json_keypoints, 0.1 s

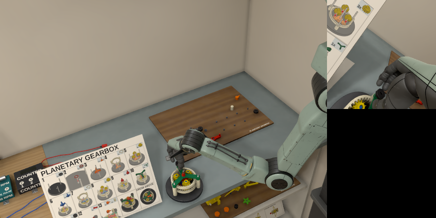R 396 408 102, 0 0 -100, 100 8 0, 33, tips 19 30 149, 31 82 150, 8 82 150, -13 48 79. Base. Camera -620 694 1271, 75 -18 -64, -30 -95 -8
{"arm": {"points": [395.2, 407.9, 222.1, 369.4, 406.0, 102.0, 422.2, 410.2, 102.2], "thumb": [18.7, 30.3, 148.8], "index": [30.7, 82.4, 150.2], "middle": [7.9, 82.3, 150.0], "ring": [-13.3, 48.4, 78.9]}, "base": [0.0, 0.0, 0.000]}

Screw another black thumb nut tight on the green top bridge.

{"arm": {"points": [395.3, 407.9, 228.5, 369.4, 406.1, 108.4, 422.2, 410.3, 108.7], "thumb": [18.7, 30.5, 148.8], "index": [30.6, 82.5, 150.2], "middle": [7.7, 82.1, 149.8], "ring": [-13.3, 48.5, 79.4]}}
